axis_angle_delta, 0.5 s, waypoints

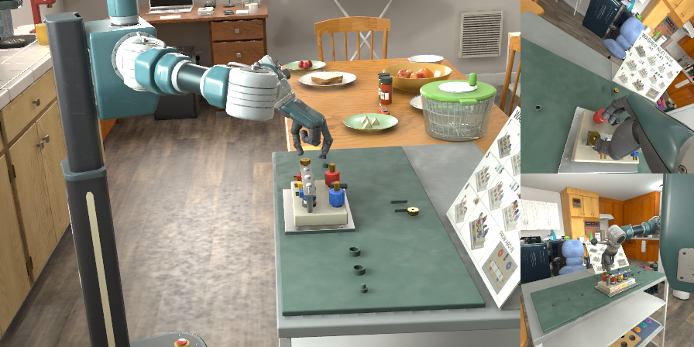R 437 -234 940, 0 0 -100, 79 -62 0, 37, tips 15 20 125, 24 73 126, 6 72 125, -10 40 64, -21 39 59. Base. Camera -216 -1800 1548, 29 88 -36, 94 -33 -5

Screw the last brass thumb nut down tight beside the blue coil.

position: 11.7 -13.6 -1.2; rotation: 0.00 0.01 1.00 30.6; gripper: 3.6; thumb: 0.0 0.0 0.0; index: 0.0 0.1 -0.1; middle: 0.0 0.0 0.0; ring: 0.0 0.1 0.1; little: 0.0 0.0 0.0
base: 0.0 0.0 0.0
